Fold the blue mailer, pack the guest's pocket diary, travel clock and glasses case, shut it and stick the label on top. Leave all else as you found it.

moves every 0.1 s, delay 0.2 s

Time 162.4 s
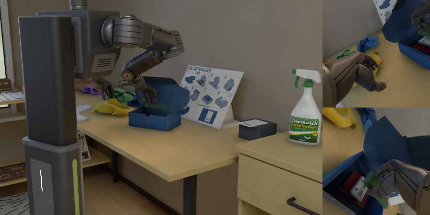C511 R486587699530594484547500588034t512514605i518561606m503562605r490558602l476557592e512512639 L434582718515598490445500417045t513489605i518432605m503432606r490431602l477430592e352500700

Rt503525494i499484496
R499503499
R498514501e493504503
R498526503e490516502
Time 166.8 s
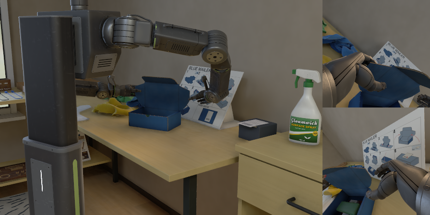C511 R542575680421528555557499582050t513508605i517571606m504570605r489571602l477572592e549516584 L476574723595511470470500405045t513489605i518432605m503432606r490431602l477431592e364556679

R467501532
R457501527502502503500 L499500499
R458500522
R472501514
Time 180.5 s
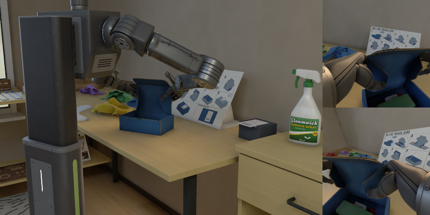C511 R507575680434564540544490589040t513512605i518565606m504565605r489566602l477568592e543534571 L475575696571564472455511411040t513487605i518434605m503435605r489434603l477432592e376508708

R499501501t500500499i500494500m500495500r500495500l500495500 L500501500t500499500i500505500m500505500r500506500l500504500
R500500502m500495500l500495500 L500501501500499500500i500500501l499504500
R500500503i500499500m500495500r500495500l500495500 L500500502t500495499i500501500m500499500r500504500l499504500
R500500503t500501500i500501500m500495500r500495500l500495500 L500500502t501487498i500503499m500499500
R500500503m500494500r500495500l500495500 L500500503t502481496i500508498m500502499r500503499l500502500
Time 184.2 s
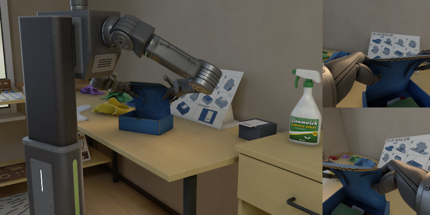C511 R506575679438562549541473587002t513530603i517544605m503544604r489553601l477543592e539542566 L473576695576562483458527413003t513466603i518451604m503450604r490449602l477452592e373516706

R495507491509500495500 L496506491509500495500t500490496i499509497l500501500e494517494
Lm500505498r500501500e497509497
hold
Lt501489496l500501500
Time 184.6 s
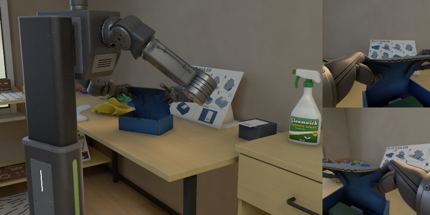C511 R505577676442559557539458582002t513530604i518544605m504544604r489553601l477541592e534547561 L472577692580559491461542418003t513466603i518451604m503451604r489450601l477452592e371523704

hold
hold
R498505498502500499500 L498503497502500499500
R497506496505500497500 L497505495505500497500
R496508495508500496500 L497507494508500496500
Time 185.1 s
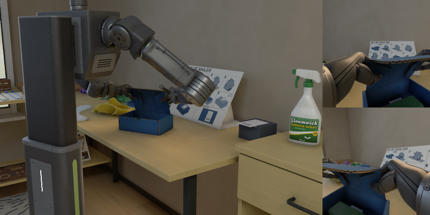C511 R504577676443558558539457581002t513530604i518544605m504544604r489553601l477541592e534547560 L471577691581558492461543418003t513466603i518452604m503451604r489450602l477453592e371523704

R497509496509500495500 L497508495509500495500
R498511498510500495500 L499510497509500495500
R499512500510500495500 L500511499510500495500
R501514503509500495500 L501513502510500495500e501515494
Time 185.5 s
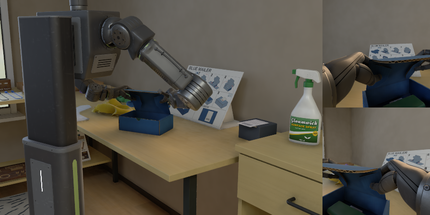C511 R504578674445554564536446576002t513530604i518544605m504544604r489553601l477541592e530551558 L471579690584554498464554424002t514466603i518452604m503451604r489450602l477453592e372527702

R502514505509501494500 L502513504509500495500e500516493
R502515506508501495500 L503514505508500495500
R501514505508500495500t499513496i498492497m500493497r500499500 L503513505508500496500
R501513504507500496500 L502512503507500497500
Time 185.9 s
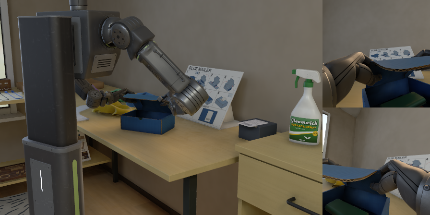C511 R504582675449549570533436569002t513529604i518543605m504545605r489553601l477541592e527555559 L471582691587549504467564431003t513467603i518453604m503451604r489449602l477453592e373533700

R501512503505500497500 L502511502505500497500e501509495
R500509501503500498500 L501508501503500498500t502487495i499505498m501504499r500503499l501501499
hold
Rt502514494
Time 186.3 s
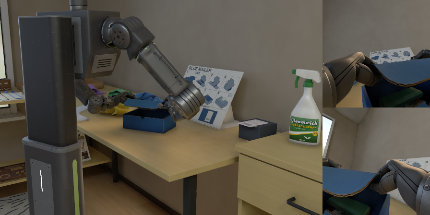C511 R505584677450546574530430564002t511529604i517543604m504545605r489552601l477541592e525557561 L472585692589545508470570436003t512468604i518454604m503451604r489449602l476452592e375536699

hold
hold
R499504500498501500500t501507498i500497499m500496498 L499502500499500502500t501493498i500502500m500501500r500501500l501500500
R500505499496500499500t500500501i500501500m500499500 L498503500499501505500t499500500i501500500m500501500r500501500l500500501
R501505498493498496500t500499500m500501500r500501500l500501500 L496502501499503509500t500501500i500499500m500499500r500499500l500499500
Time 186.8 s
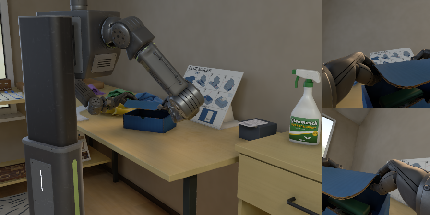C511 R505585677451546574530429564003t511528604i517542604m504545605r489552601l477541592e525557561 L472586692589545508469571436004t512469604i517454604m504451605r489449602l476452591e374537698

R503504496490496493500t500499500i500502500m500502500r500502500l500502500 L494502501499505513500t500501500i500498500m500498500r500498500l500498500
R505502495486494491500t500499500i500502500m500502500r500503500l500503500 L492501502499506516500t500501500i499497500m500497500r500497500l500497499
R506501495484492490500t500499499i500502499m500502499r500504500l500504500 L491500502499507518500t500501500i500497500m500497500r500497500l500496500
R507500495483491490500t501494499i500511499m500508499r500509500l499512500 L491499503498509520500t501508499i500490500m500492499r500492499l500488500
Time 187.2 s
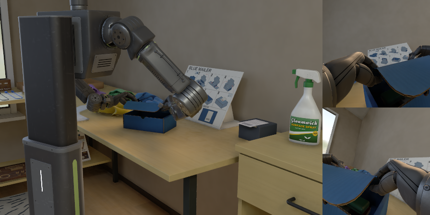C511 R505586675452557566522435572011t510524605i517547605m504549606r489554601l477542592e530552561 L470587692582558503457565437011t511473605i517451604m504448605r489446603l476451592e371532700

R508500495482490489500t502488499i500515499m500516499r500511501l499519500 L492499503498511521500t502515499i500482500m500486499r501490499l499487501
R508500495482490489500t503485499i500520499m500515498r500512501l500521500 L493499502498511521500t502517499i500480500m499485499r500490500l500489501
R508500495482490489500t502490500i501518499m500515498 L493500502498510520500t501509500i501488500m499488500r500494500l501491500
R506501495483492490500t501498501i501513499m500505500r500503500 L494501502498508518500t500502500i501499500
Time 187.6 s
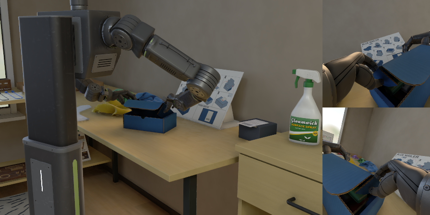C511 R508587674454575547505449586036t512514604i517562604m504564605r489565602l477560592e542536568 L467587693565576493435550442039t513486604i517434605m504435604r489436602l476438592e367522703

R505502496484495491500t500503501i501500501m500499501r500499500 L495502501497506516500i500504501
R503504496485497493500i500494501r500498500l500501500 L496504499497503514500i500506501m500501501
R501505497486498496500m500496501 L497506499496501513500i499506501m500505501
R500506497488500498500i500496501 L498506499495500511500i500506500
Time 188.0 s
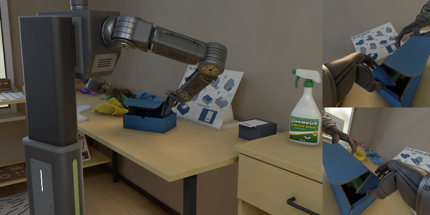C511 R510587672460587528494467594044t513512605i518570605m504569605r489567602l477567592e548520578 L465588694547587485422533446046t513488604i518431605m503428605r489433602l477432592e370512706

R500506498489500498500m499496501 L499506499495499510500i500505500m500505500
R499506499491501499500m499496500 L499506498496499508500m500505500
R499505499493501499500 L500505499497499506500i500499500
L500504499498500503500i500498500m500505500
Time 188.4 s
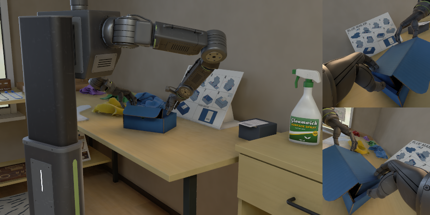C511 R510589671462591516493480598041t513513605i518566606m503567606r489567602l477568592e549511586 L464589693536591480419520444041t513488604i518437606m503432606r489433602l477432592e376507708

R499502499m500497499 Lm500504499
hold
L499501499m500504499
hold
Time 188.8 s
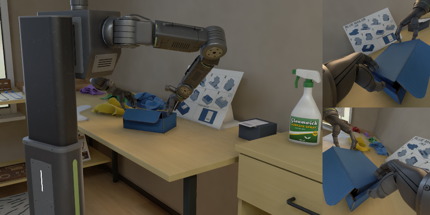C511 R510590671462592513494483598039t513513605i518566606m503564605r489567602l477568592e549509588 L464590693534592479419517444040t513488604i518435606m503434605r489433602l477432592e377506708

R499500501500499500500t500498500i500502500m500504500r500502500l500503500 L500500501499501501500
R501493508497494502500t500492500i500508500m500511500r500508500l500508500 L504493508496506502500
R506483516494491503500t500487500i500513500m501518500r500513500l500512498 L509483518494510503500
R517473521494493502500t500483500i500513500m501520500r500514499l499513496 L510475530495512503500e509463501
R523466518496499499500i500510500m500512500r500511500 L510473537499511503500m500499501e511467500
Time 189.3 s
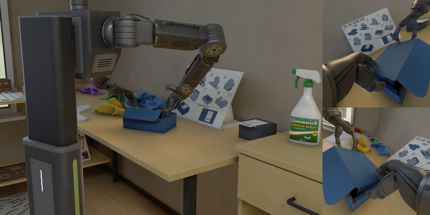C511 R510588673460591508489486598054t513506605i518573606m503573605r489574603l477576591e548503595 L465587695531591473415513448039t513488604i518435606m503437605r489433602l477432592e378502708

R516460502499509493500i500507500m500505500 L516481533505517503500m500498501
R503456483501519488500r500503500l500502499 L525492523509525504500e520502501
R493455470502525484500m500499500 L531500516512531504500m500498500e525522502
R486457466502526483500e510498444 L532505514513532506500e526534500
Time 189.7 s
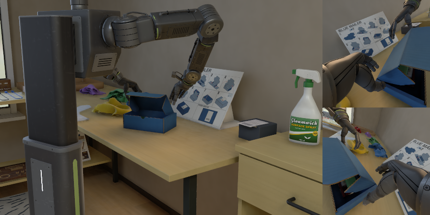C511 R516574676466594509496489599079t513494605i518585606m504585605r489585602l476584588e547488595 L471580707521593470406511468040t513488604i518435606m503436606r489433602l477432592e383495709

R477461470501525484500e507509463 L531507515513532505500e533534499
R467469477501522486500e504514488 L530509515513532505500
R458483489501515490500 L530514511512530504500
R451496500501508494500 L530519504511526503500
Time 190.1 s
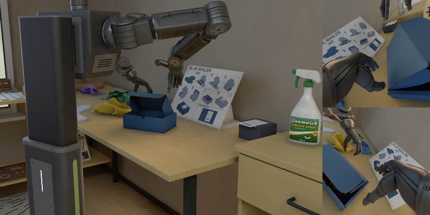C511 R510560665489598519525485596078t513494605i518585606m503585605r489585602l477585588e550490580 L482582713504598480401506510040t513488604i518435606m503434605r489433602l477432592e395507708

R447506508500503498500 L524527495507517502500
R446509511e485508560 L516533487504509501500
R449509511e480504558 L510536483
R456508509e479500550 L507534483
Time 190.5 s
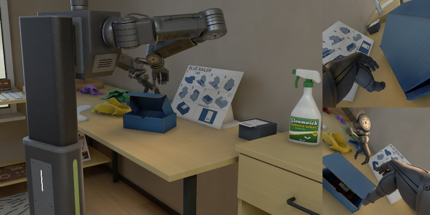C511 R493560667496598520531483593078t513494605i518585606m503585605r489585602l477585588e547494598 L491591713496599489406500534040t513488604i518435606m503434605r489433602l477432592e409516704

R471505506 L504523488
R486503502
L501503497
hold
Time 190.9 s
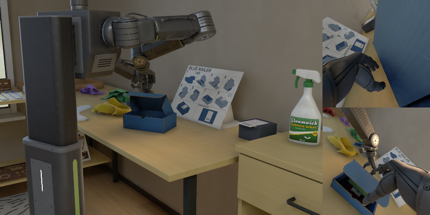C511 R482561669496598520531483593078t513494605i518585606m503585605r489585602l477585588e541495611 L493600709496599490406500535040t513488604i518435606m503434605r489433602l477432592e413522701

hold
hold
hold
L498500500
hold
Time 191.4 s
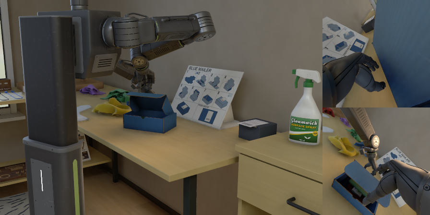C511 R482561669496598520531483594078t513494605i518585606m503585605r489585602l477585588e541495611 L493600709496599490406500535040t513488604i518435606m503434605r489433602l477432592e413522701

hold
hold
R503511507496500501500 L497502495
R506520514493500503500 L495504492
R507526515493500503500 L495504492
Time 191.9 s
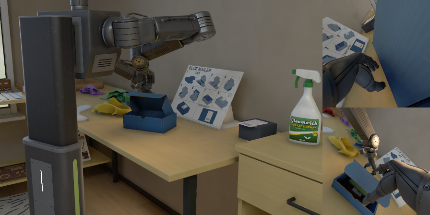C511 R482562669495598519531483594078t513494605i518585606m503585605r489585602l477585588e541495611 L493600709496599490406500535040t513488604i518435606m503434605r489433602l477432592e413522701

R506525512
R504523507501500499500e499513504
R503522505506500498500e498515503 L499500499e500499500
R501521502511500496500 Le500498500
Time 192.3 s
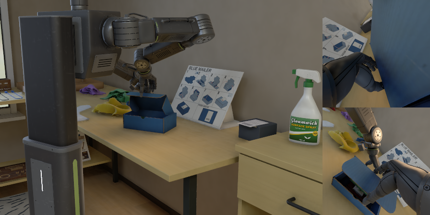C511 R484570674493599512531491595078t513494605i518585606m503585605r489585602l477585588e540499613 L492601707496599490406500535040t513488604i518435606m503434605r489433602l477432592e411521702

R501521501515500495500
R501521501517500494500t500502500i500502499r500499500l500499501
R501522502516500495500t500507502i500499500m500498500r500496500l500496502e499535493
R502521504512500496500t500510502i500498500e499533491
